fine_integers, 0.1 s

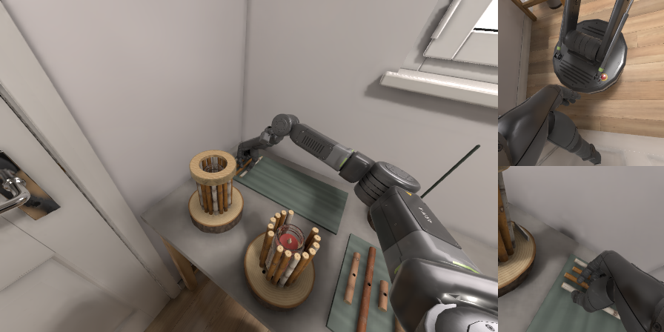R 618 -259 829, -12 17 -98, 83 56 0, 6, tips 15 32 124, 15 62 126, 7 43 74, -10 40 66, -21 39 59. L 220 262 639, 16 45 -88, 38 79 48, 96, tips 15 12 123, 21 -106 124, 4 -106 125, -13 -107 122, -28 -104 102. Base. Head -24 32. Camera 158 -37 1271, 67 -35 -65, -40 -91 7
61796,-25870,82944,-13855,-26106,-1404,606,1520,3180,12437,1523,6239,12555,651,4332,7407,-981,3991,6594,-2110,3937,5918,22032,26194,63923,6379,29156,7606,9600,1510,1198,12309,2107,-10567,12423,399,-10621,12530,-1252,-10691,12154,-2812,-10438,10221,0,0,0,-4231,5577

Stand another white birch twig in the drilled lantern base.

61565,-25625,82212,-13853,-26107,-1406,611,1534,3188,12441,1493,6233,12552,646,4336,7422,-988,4034,6562,-2156,3971,5907,22033,26190,63922,6378,29155,7604,9600,1510,1198,12309,2107,-10564,12424,399,-10617,12530,-1252,-10691,12154,-2812,-10437,10222,-14,3,-1,-4229,5578
